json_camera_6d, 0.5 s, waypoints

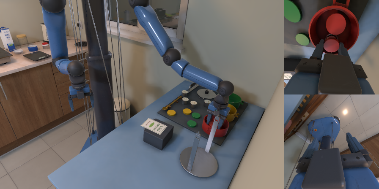R -321 64 1003, -3 85 53, -93 18 -32, 94. L 383 161 990, -3 84 53, 76 37 -54, 50. Base. Camera 716, 3 -85 -53
{"right": {"position": [-0.321, 0.064, 1.003], "rotation": [0.368, 0.503, -0.782, -0.929, 0.175, -0.325], "gripper": 0.094}, "left": {"position": [0.383, 0.161, 0.990], "rotation": [0.651, -0.389, 0.652, 0.759, 0.368, -0.538], "gripper": 0.050}, "base": [0.000, 0.000, 0.000]}

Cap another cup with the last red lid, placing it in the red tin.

{"right": {"position": [-0.321, 0.064, 1.003], "rotation": [0.368, 0.503, -0.782, -0.929, 0.175, -0.325], "gripper": 0.094}, "left": {"position": [0.382, 0.167, 0.995], "rotation": [0.651, -0.388, 0.652, 0.759, 0.366, -0.539], "gripper": 0.065}, "base": [0.000, 0.000, 0.000]}
